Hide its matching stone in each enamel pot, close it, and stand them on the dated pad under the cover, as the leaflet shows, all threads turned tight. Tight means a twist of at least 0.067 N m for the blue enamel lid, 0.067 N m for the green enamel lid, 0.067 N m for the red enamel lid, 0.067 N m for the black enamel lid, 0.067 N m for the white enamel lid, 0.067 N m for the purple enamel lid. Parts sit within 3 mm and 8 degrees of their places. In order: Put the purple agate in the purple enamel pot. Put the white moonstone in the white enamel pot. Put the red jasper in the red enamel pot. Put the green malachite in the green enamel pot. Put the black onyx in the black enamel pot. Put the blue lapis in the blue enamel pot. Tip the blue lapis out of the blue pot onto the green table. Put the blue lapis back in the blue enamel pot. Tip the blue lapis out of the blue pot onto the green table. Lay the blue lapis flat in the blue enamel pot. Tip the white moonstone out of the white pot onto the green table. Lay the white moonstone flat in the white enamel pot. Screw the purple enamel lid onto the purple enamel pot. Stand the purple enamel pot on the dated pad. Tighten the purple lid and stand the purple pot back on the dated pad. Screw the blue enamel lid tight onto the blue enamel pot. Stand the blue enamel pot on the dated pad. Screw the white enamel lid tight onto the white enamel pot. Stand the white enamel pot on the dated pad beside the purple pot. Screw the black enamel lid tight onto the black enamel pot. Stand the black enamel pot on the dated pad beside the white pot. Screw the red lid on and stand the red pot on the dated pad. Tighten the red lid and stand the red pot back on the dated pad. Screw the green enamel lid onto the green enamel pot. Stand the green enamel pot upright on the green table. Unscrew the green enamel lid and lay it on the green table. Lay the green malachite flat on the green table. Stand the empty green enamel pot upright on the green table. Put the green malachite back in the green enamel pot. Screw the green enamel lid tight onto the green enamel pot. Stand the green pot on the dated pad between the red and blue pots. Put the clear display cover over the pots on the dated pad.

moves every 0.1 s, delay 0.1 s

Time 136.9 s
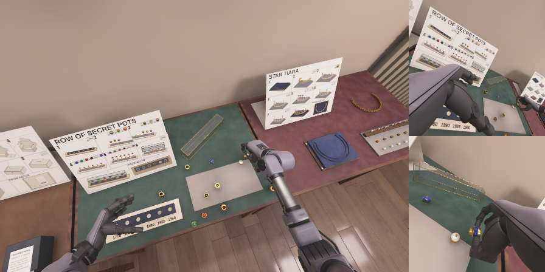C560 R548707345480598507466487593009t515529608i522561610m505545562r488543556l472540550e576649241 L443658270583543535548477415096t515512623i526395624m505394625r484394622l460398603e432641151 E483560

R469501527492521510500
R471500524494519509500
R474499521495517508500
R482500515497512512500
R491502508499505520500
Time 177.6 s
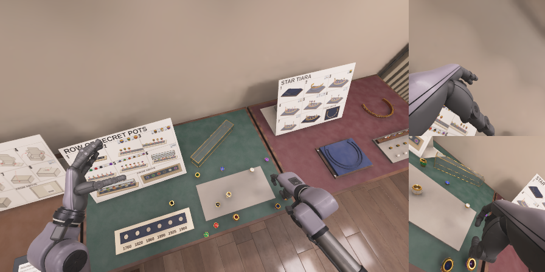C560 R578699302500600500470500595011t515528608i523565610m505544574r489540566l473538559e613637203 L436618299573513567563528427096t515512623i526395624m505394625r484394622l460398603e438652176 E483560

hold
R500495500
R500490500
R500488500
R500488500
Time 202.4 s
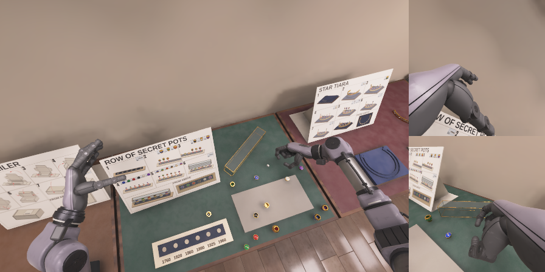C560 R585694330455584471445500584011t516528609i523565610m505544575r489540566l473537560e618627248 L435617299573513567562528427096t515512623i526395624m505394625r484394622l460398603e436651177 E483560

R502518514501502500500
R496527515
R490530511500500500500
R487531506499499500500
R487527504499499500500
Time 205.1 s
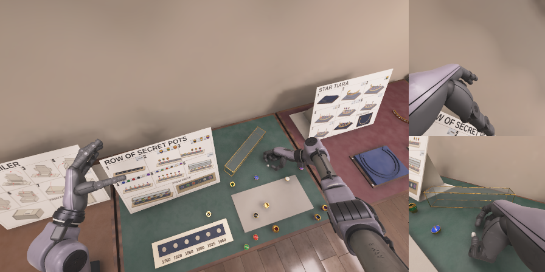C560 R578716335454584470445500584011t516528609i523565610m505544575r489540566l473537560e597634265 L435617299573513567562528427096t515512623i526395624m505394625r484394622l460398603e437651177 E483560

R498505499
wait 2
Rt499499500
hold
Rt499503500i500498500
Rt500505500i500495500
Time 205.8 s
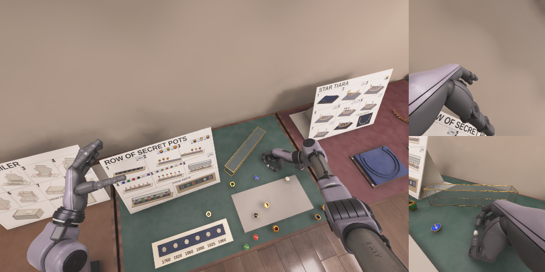C560 R577718335455584470445500584011t516528609i523565610m505544575r489540566l473537560e595635266 L435617299573513567562528427096t515512623i526395624m505394625r484394622l460398603e436651177 E483560

Ri500495500
Ri500495500
Rt499502500i499495500
Ri499495500
Rt499503500i499494500
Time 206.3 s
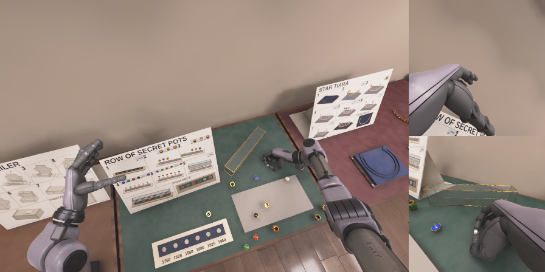C560 R578718335455584470445500584002t516533609i522557610m505544575r489540566l473537560e595635265 L435617299573513567562528427096t515512623i526395624m505394625r484394622l460398603e436651177 E483560

Rt500499499i500499499
Rt500502498i500498497m500500498r500500498l500500498
Ri500498498m500500497r500500497
Rm500500497r500500497l500500497
Rt501503500m500500497r500500497
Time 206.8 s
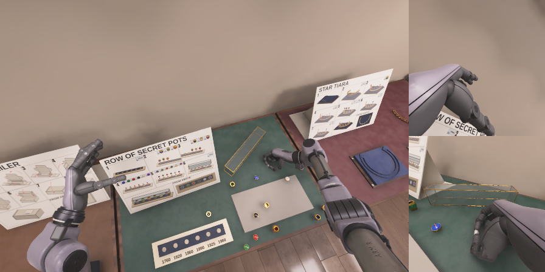C560 R578719335455584470445500584001t515533608i522555609m505544572r489540564l473537558e595635265 L435617299573513567562528427096t515512623i526395624m505394625r484394622l460398603e436651177 E483560

Rm500500497l500501498
Rr500501498
Ri500497499m500500498l500501499
hold
R500497500
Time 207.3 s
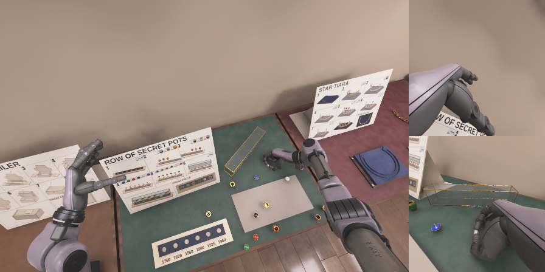C560 R578718335455584470445500584001t516534608i522555610m505544568r488541561l473539555e595635266 L435617299573513567562528427096t515512623i526395624m505394625r484394622l460398603e436651177 E483560

R500493500
R500488500
R500484499
R500478500
R500476499501499500500
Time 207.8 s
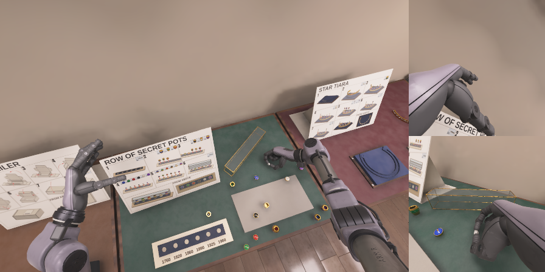C560 R577712335455584470445500584001t515534608i522555610m505544568r488541561l473539555e601636259 L435617299573513567562528427096t515512623i526395624m505394625r484394622l460398603e436651177 E483560

R500486498505496496500
R499499497510492493500
R499506496515488490500
R499507496517486489500
R499507497519485487500
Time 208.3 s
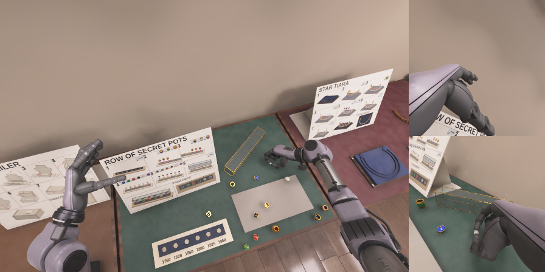C560 R578710334468593480435494575001t515534608i522555610m505544568r488541561l473539555e604636253 L435617299573513567562528427096t515512623i526395624m505394625r484394622l460398603e436651177 E483560

R499507497520485487500
R498506497521484486500
R498506497521483486500
R497505499521483485500
R498503500521484486500
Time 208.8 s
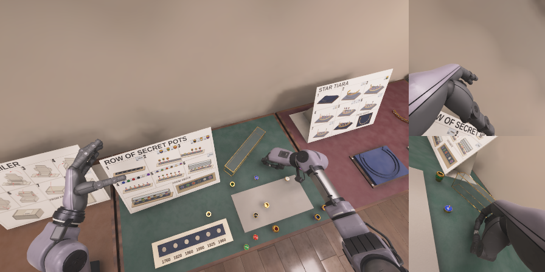C560 R578713333494599509414490550001t515534608i522555610m505544568r488541561l473539555e604640244 L435617299573513567562528427096t515512623i526395624m505394625r484394622l460398603e436651177 E483560

R497502500520484487500
R497502499518485487500
R496500500516487488500
R496499500514490491500
R498499500509494495500
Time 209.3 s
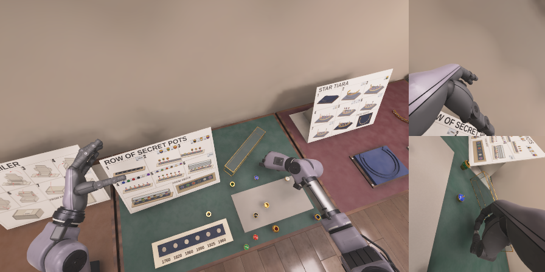C560 R577713335509591542403499524001t515534608i522555610m505544568r488541561l473539555e602643236 L435617299573513567562528427096t515512623i526395624m505394625r484394622l460398603e436651177 E483560

hold
hold
hold
hold
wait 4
R500503500
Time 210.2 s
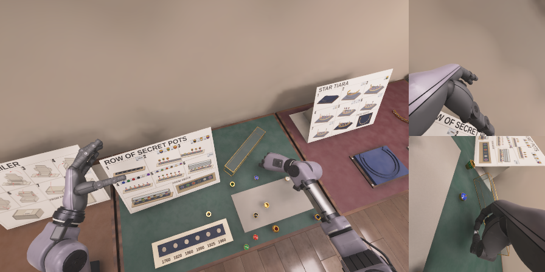C560 R577713335510588547402500521001t515534608i522555610m505544568r488541561l473539555e602643234 L435617299573513567562528427096t515512623i526395624m505394625r484394622l460398603e436651177 E483560

R499506500
R498508499
R498507499
R500506500
R501504500
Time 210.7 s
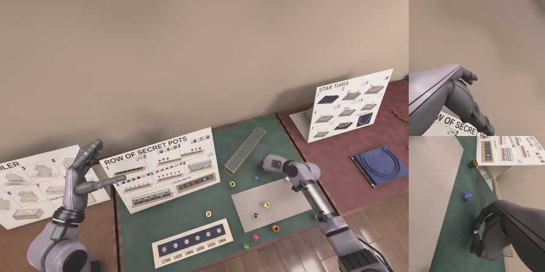C560 R576716335510588547402500521001t515534608i522555610m505544568r488541561l473539555e601644234 L435617299573513567562528427096t515512623i526395624m505394625r484394622l460398603e436651177 E483560

R500503500
R500502500
hold
hold
hold
hold
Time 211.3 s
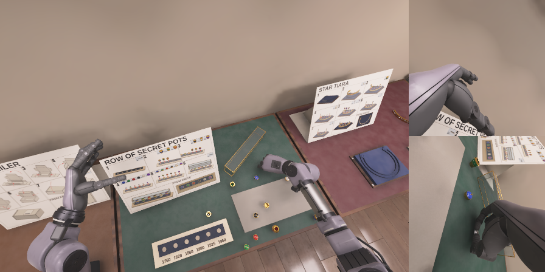C560 R577717335510588547402500521001t515534608i522555610m505544568r488541561l473539555e600644235 L435617299573513567562528427096t515512623i526395624m505394625r484394622l460398603e436651177 E483560

Rt501502499i500498499
Rt500501500i500499500
Rt500499500i500501500
hold
Rt500499500i500501500
Rt500499500i500501500
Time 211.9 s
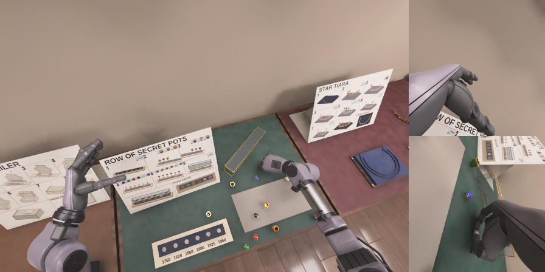C560 R577717335510588547402500521002t515533609i522556610m505544568r488541561l473539555e600644235 L435617299573513567562528427096t515512623i526395624m505394625r484394622l460398603e436651177 E483560

Rt500497500i500503500
Rt500494500i501508499m500500502r500499502l500500501
Ri501508500m500500504r500499503l500499503
Rt500498500m500500505r500499504l500499503
Ri500502500l500499503
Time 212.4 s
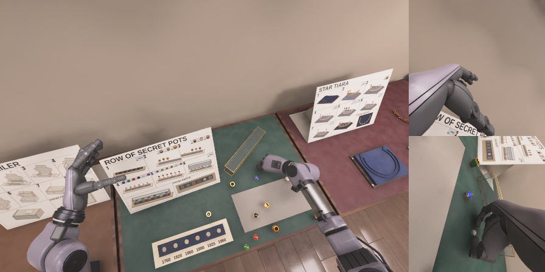C560 R577717335510588547402500521012t515527609i522564610m505544571r489540563l473538557e600644235 L435617299573513567562528427096t515512623i526395624m505394625r484394622l460398603e436651177 E483560

Rm500500502
Rr500500501
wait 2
R499497499
R499493497
R499487495
R499481494
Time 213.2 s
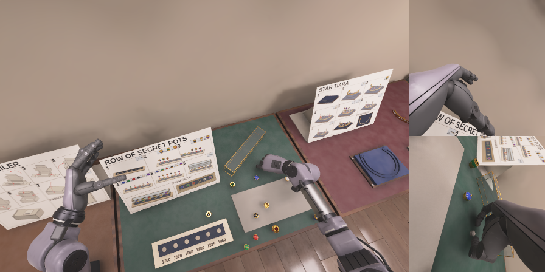C560 R576716334510588547402500521012t515528609i523565610m505544574r489540566l473537559e601644234 L435617299573513567562528427096t515512623i526395624m505394625r484394622l460398603e436651177 E483560

R499474493
R499470493
R499471495
R499475497
R499486499
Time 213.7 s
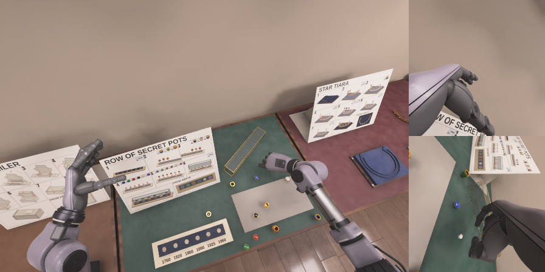C560 R576703331510588547402501521012t515528609i523565610m505544574r489540566l473537559e608640229 L435617299573513567562528427096t515512623i526395624m505394625r484394622l460398603e436651177 E483560

R500495499
hold
hold
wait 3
R501507503493499501500
R502515506484497502500
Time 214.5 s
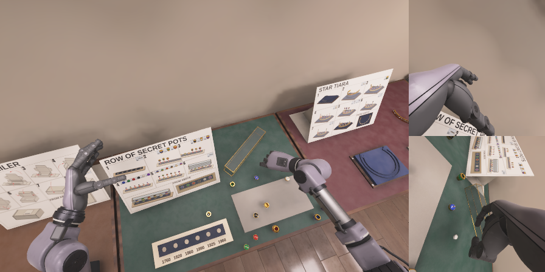C560 R576700331510588546402500520012t515528609i523565610m505544574r489540566l473537559e610639230 L435617299573513567562528427096t515512623i526395624m505394625r484394622l460398603e436651177 E483560

R502520510476495503500
R502522511472493504500
R501521510473494504500
R500517508479495504500
R500510503488497502500
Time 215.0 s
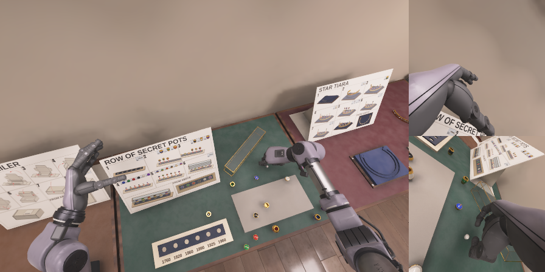C560 R576710334502599511401501512012t515528609i523565610m505544574r489540566l473537559e599640251 L435617300573513567562528427096t515512623i526395624m505394625r484394622l460398603e437651177 E483560

hold
R501501499499500499500
hold
hold
hold
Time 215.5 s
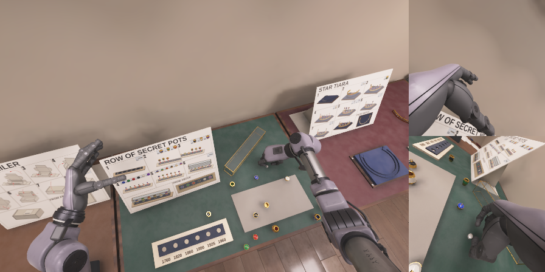C560 R576713334500600500400500509012t515528609i523565610m505544574r489540566l473537559e594639260 L435617299573513567562528427096t515512623i526395624m505394625r484394622l460398603e436651177 E483560

hold
hold
hold
R500505500
R500509500
R499512500
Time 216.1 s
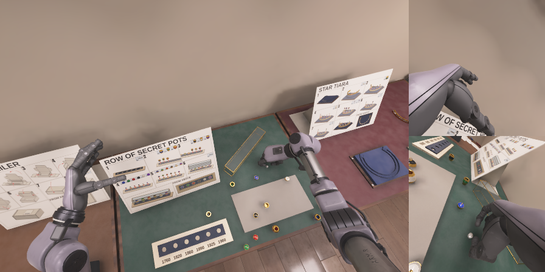C560 R576714334500600500400500509012t515528609i523565610m505544574r489540566l473537559e593639260 L435617299573513567562528427096t515512623i526395624m505394625r484394622l460398603e436651177 E483560

R499511500
R500509500
R501506500
R500505500
R500504500
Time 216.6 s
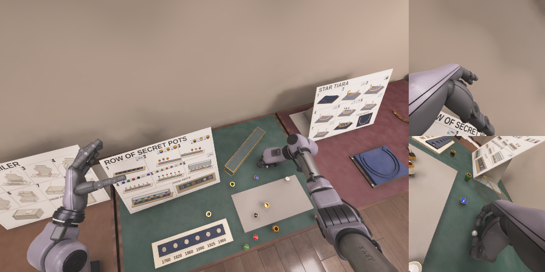C560 R576718334500600500400500509012t515528609i523565610m505544574r489540566l473537559e591639262 L435617299573513567562528427096t515512623i526395624m505394625r484394622l460398603e436651177 E483560

R500503500
hold
hold
R500499500t500501500i500499500
R500497499t500504500i500495500
R500497500
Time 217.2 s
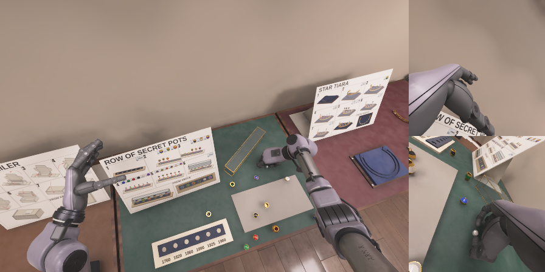C560 R576719334500600500400500509011t516528608i522565609m505544574r489540566l473537559e590639262 L435617299573513567562528427096t515512623i526395624m505394625r484394622l460398603e436651177 E483560

Rt500504500i500495500
Ri500495500
Rt500502500i500495500
Rt500502500i500495500
Rt500503500i500495500
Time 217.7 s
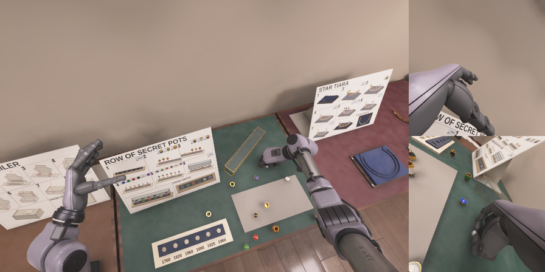C560 R576718334500600500400500509001t516533608i522556609m505544574r489540566l473537559e591639262 L435617299573513567562528427096t515512623i526395624m505394625r484394622l460398603e436651177 E483560

Rt500501500i500498500
Rt500502499i500498499
Rt501504497i500497497m500500498r500500498l500500498
Rm500500497r500500497
Rt501506498i500495498m500500497r500500497l500500497
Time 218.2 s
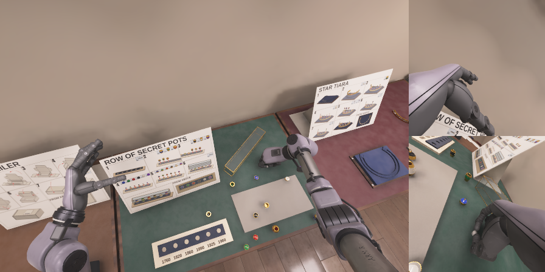C560 R576718334500600500400500509000t515534608i522555609m505544573r489540565l473537558e591639262 L435617299573513567562528427096t515512623i526395624m505394625r484394622l460398603e436651177 E483560

Ri500494497m500500497r500500497
Rt501507498m500500497r500500497l500500498
R500499499t501508497i500493496m500500497r500500497l500500498
R500495499
R500490499m500500497r500501497l500501498
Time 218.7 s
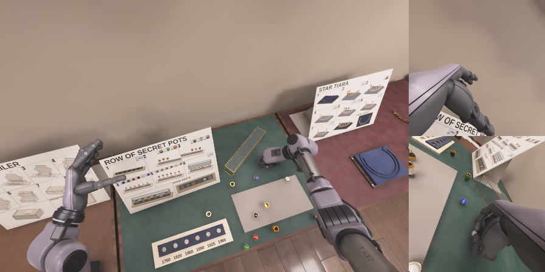C560 R576718334500600500400500509000t515534609i522554610m505544568r489540560l473537555e591639262 L435617299573513567562528427096t515512623i526395624m505394625r484394622l460398603e436651177 E483560

R499485495
R498482487m500500497r500501498l500501498
R495483473
R492486461m500501498r500501499l500501498
R489489453
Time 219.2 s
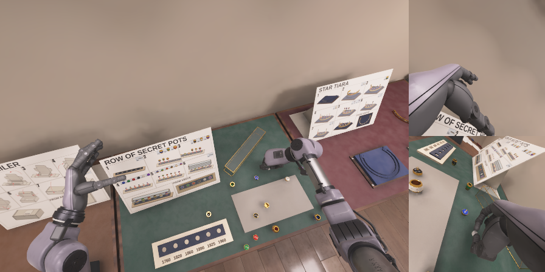C560 R575710327501600500400501509000t515534609i522554610m505544564r488541557l473539552e598640252 L435617299573513567562528427096t515512623i526395624m505394625r484394622l460398603e436651177 E483560

R488491450
R489491449
R489492449
R490495452
R490498456500501501500
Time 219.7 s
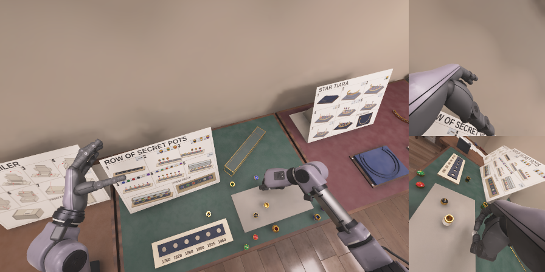C560 R569705301501600500400501509001t515534609i522554610m505545563r488542556l472539551e612638228 L435617299573513567562528426096t515512623i526395624m505394625r484394622l460398603e436651177 E483560

R493503466
R495506476
R497505488
R499502496
hold
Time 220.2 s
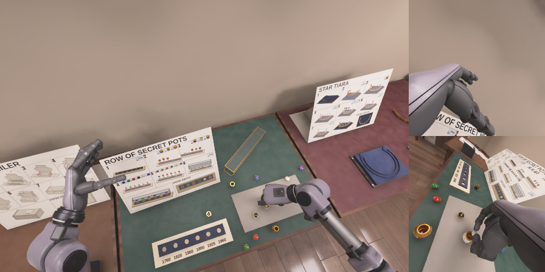C560 R566706288500600501401500510001t515534609i522554610m505545563r488542556l472539551e615635215 L435617299573513567562528427096t515512623i526395624m505394625r484394622l460398603e436651177 E483560

hold
hold
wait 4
R500504500
R499507500
R499508500
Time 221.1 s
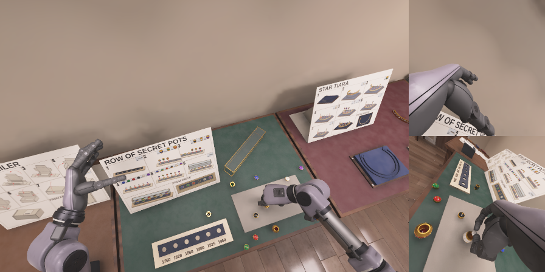C560 R566707288500600500400500510001t515534609i522554610m505545563r488542556l472539551e615635215 L435617299573513567562528427096t515512623i526395624m505394625r484394622l460398603e436651177 E483560

R499506500
R500505500
R500504500
R500503500
hold
